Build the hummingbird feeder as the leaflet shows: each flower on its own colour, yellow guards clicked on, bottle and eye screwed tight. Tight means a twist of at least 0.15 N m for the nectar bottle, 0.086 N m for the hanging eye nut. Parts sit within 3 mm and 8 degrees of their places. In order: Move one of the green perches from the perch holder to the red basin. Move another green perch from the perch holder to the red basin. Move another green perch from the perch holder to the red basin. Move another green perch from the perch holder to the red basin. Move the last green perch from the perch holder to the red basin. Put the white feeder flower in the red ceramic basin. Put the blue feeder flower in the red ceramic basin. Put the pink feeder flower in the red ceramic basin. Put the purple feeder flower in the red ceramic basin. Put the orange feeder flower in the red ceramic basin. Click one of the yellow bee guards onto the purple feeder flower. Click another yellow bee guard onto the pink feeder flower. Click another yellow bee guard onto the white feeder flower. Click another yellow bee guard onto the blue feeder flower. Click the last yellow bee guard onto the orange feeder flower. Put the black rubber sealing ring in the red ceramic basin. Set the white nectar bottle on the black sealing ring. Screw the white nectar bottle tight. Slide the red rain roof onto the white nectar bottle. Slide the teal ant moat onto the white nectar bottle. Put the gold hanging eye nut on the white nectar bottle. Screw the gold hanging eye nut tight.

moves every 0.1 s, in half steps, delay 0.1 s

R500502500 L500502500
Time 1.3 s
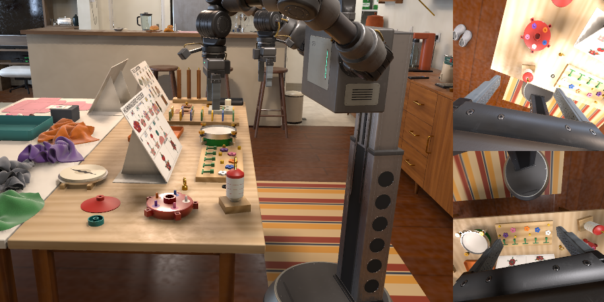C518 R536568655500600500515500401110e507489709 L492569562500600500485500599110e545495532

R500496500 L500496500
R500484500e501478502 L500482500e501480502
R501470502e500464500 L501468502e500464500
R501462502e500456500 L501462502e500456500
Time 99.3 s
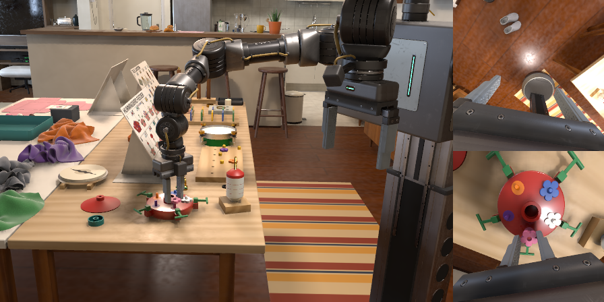C518 R465636549500600499575500566033e488541603 L555561427500600500447500585110e615486422

hold
hold
R502500503
R502498503
hold
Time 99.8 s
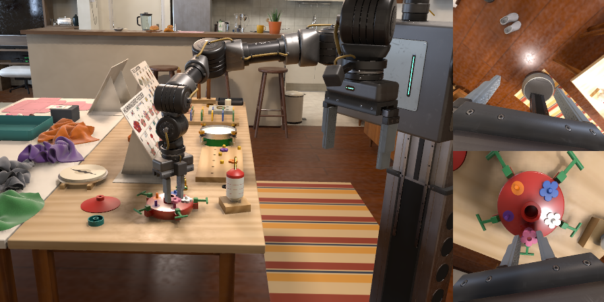C518 R465636549500600499575500566033e488541603 L555561427500600500447500585110e615486422

hold
hold
R501506502
R501510502
R502512503
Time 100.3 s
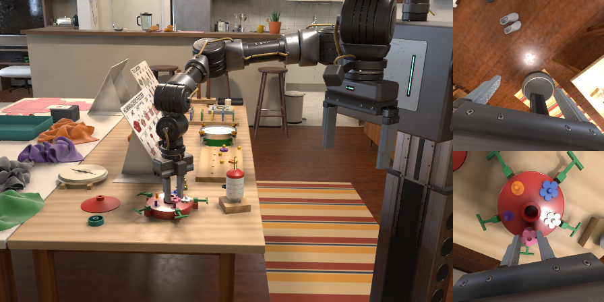C518 R465637549500600500575500566033e488542603 L555561427500600500447500585110e615486422

R500510504
R499510503
R501510502
R502508503
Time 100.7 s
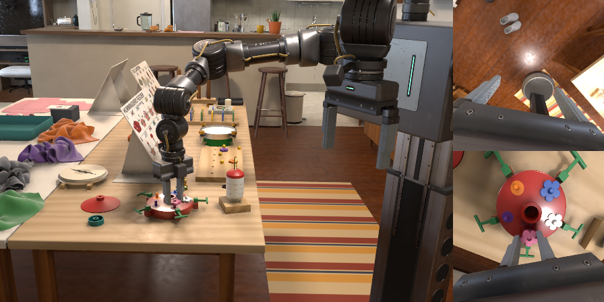C518 R465638550500600500575500566033e489543603 L555561427500600500447500585110e615486422

R502504503
hold
hold
R502508503
R502516503
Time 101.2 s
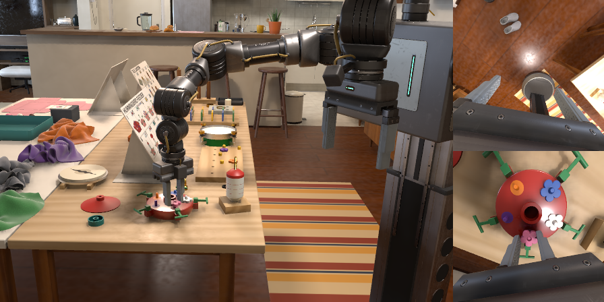C518 R465639550500600499575500566033e489543603 L555561427500600500447500585110e615486422

R502518503
R501516502500500500514
R501510502500500500508
hold
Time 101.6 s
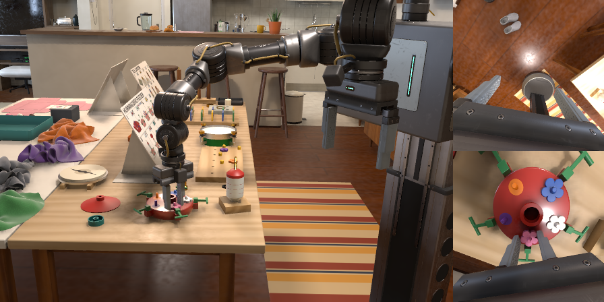C518 R465642550500600500575500566047e489545602 L555561427500600500447500585110e615486422

R502502503
R502500503
R502486503
R501470506500500500505
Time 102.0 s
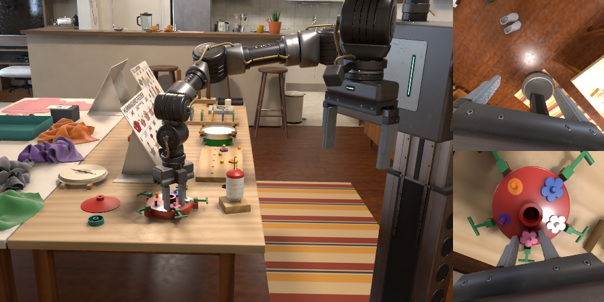C518 R465641550500600500575500566041e489545602 L555561427500600500447500585110e615486422

R506460522500502500500
R511462544499504498500
R517472580499510498500e496474555
R524486608500514500500e502478577
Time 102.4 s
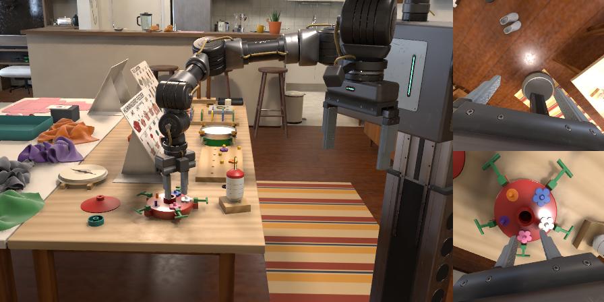C518 R467633557500600499577500563046e488539613 L555561427500600500447500585110e615486422

R530496628500520500500
R532500631499522498500
R534504634501524497500
R530502632502524499500
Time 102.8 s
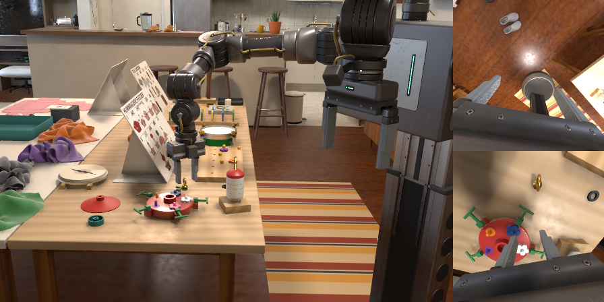C518 R473633584500600500586500551046e493538638 L555561427500600500447500585110e615486422

R530502632500524500500
R532502631500524500500
R534502634500524500500
R532504635500522500500
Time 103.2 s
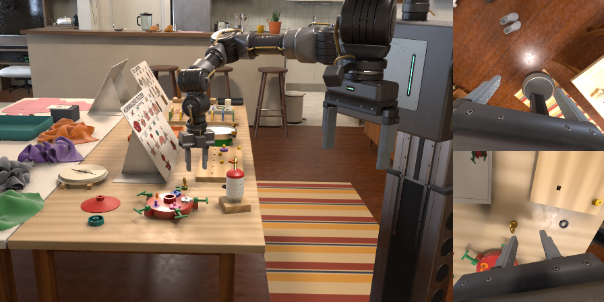C518 R480632610500600500593500535046e505537662 L555561427500600500447500585110e615486422

R530504632499522498500
R530504632499524498500
R532502631502524499500
R533502633502524499500
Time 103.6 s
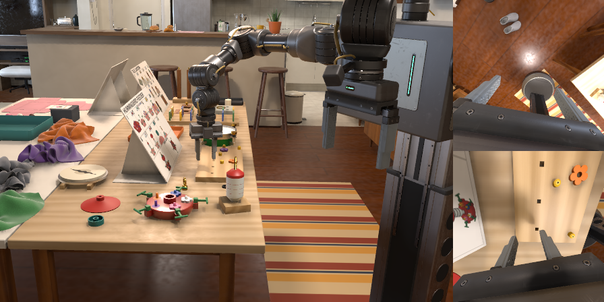C518 R485633634500600499598500522046e517536676 L555561427500600500447500585110e615486422

R530504632500524500500
R531504634500524500500e573492548
R532504631500524500500e574496541
R532504631500524500500e568498535
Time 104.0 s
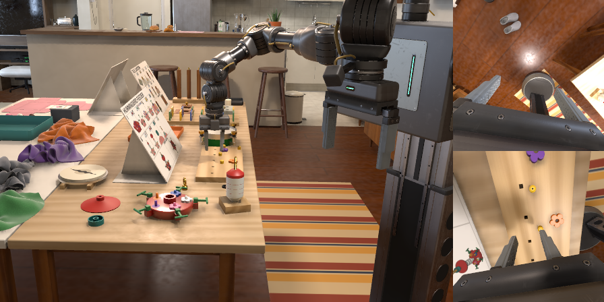C518 R492632664500600500600500503046e538533692 L555561427500600500447500585110e615486422

R530508628500522500500e560496529
R528510624500520500500e551496522
R525516605500512500500
R519522583500508500500
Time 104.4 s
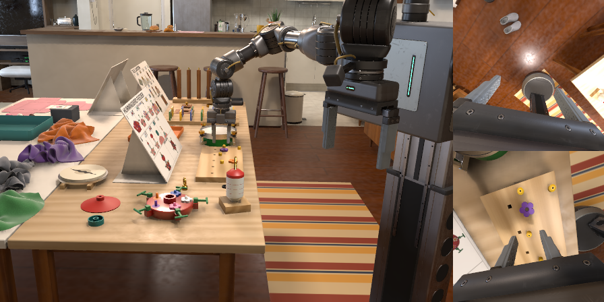C518 R498633688500600500599500490046e549533697 L555561427500600500447500585110e615486422

R511530549
R503532521
R500526504
hold
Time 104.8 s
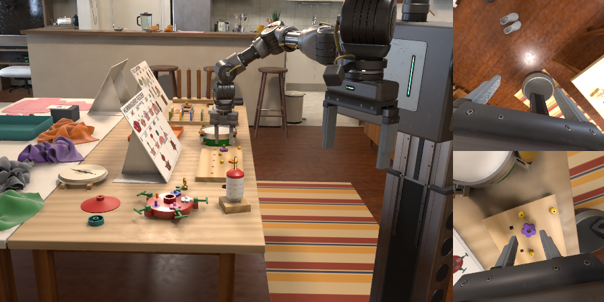C518 R500638694500600500599500488046e549533696 L555561427500600500447500585110e615486422

R501508502
hold
hold
hold
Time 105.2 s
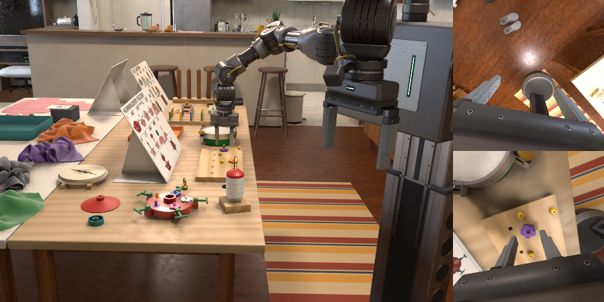C518 R500638694500600500599500488046e548533696 L555561427500600500447500585110e615486422

hold
R499506503
hold
R498510501
R497510502
hold
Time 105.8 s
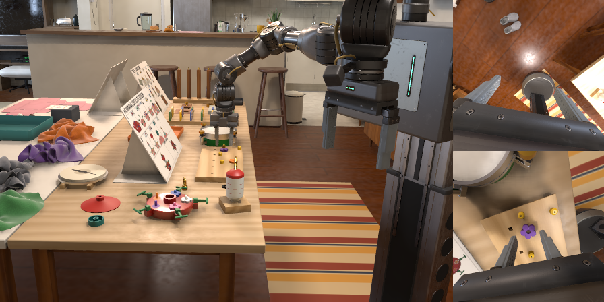C518 R500639694500600500599500488046e548533696 L555561427500600500447500585110e615486422

hold
hold
R501516506
R501528511
R500534509
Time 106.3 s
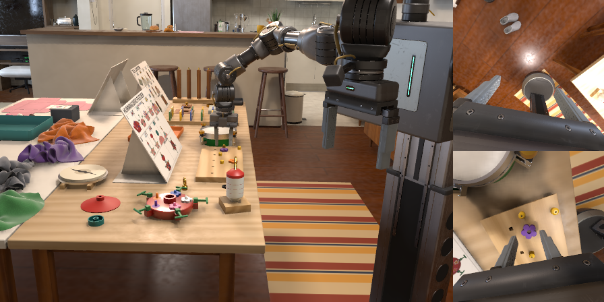C518 R500640694500600500599500488046e546534695 L555561427500600500447500585110e615486422

R500530504
R499520503
R500512504500500500500
hold
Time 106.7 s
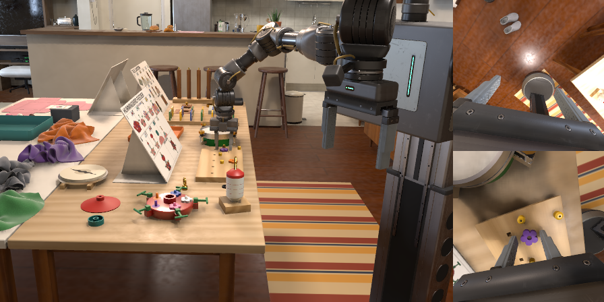C518 R500644695500600500599500488046e544534695 L555561427500600500447500585110e615486422

R499506503500500500460
R499506503500500500460
R499506503500500500460
R499506503500500500464
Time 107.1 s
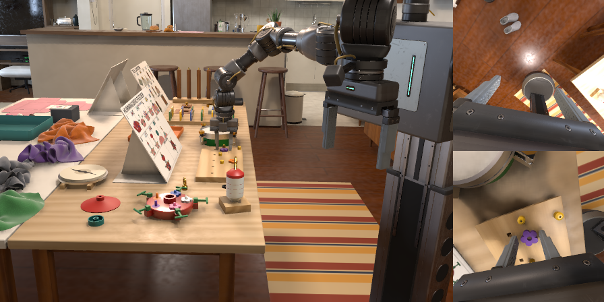C518 R500644695500600501599500489033e544534695 L555561427500600500447500585110e615486422

hold
hold
R501490502
R499472498
R495454482497502499500
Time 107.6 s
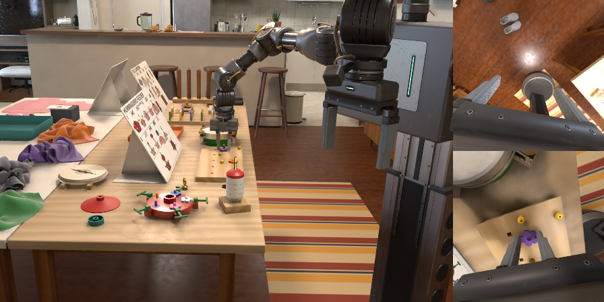C518 R500642695500600501599500489033e547533695 L555561427500600500447500585110e615486422

R485448458497504499500
R472458426499506498500e493502495
R460472396500508500500
R456488380500510500500
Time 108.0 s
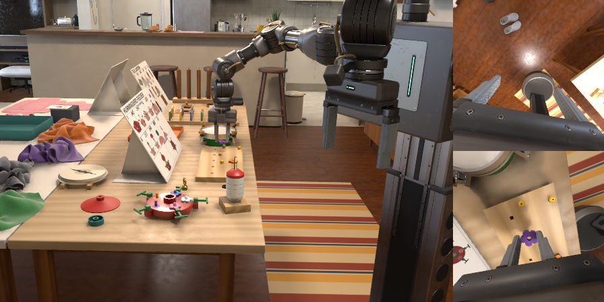C518 R496632684500600500599500485033e546533695 L555561427500600500447500585110e615486422

R456500376499512498500
R456504376499512498500
R456504373499512498500
R456504373500512500500
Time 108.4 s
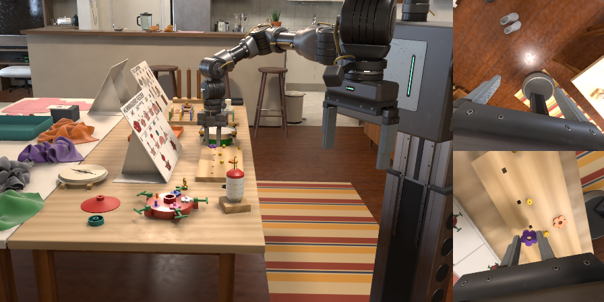C518 R487631658500600501597500477033e530534687 L555561427500600500447500585110e615486422

R456504373500512500500
R456504376497510499500
R456504376497510499500e402498403
R456504376500512500500e408498393
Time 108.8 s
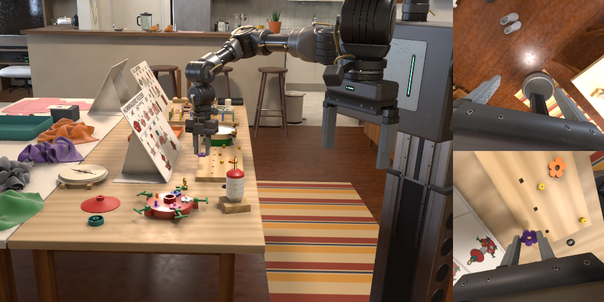C518 R478631632501600500595499470033e513536672 L555561427500600500447500585110e615486422

R455502374501512502500e412500384
R459504374500512500500
R457504375498512501500
R457504378498510501500
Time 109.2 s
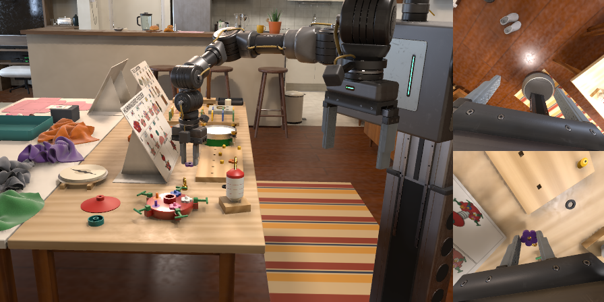C518 R470631609500600501593500463033e501536657 L555561427500600500447500585110e615486422

R456502376500510500500
R456502373500512500500
R457502375500512500500e462502342
R459504381500510500500e476502344
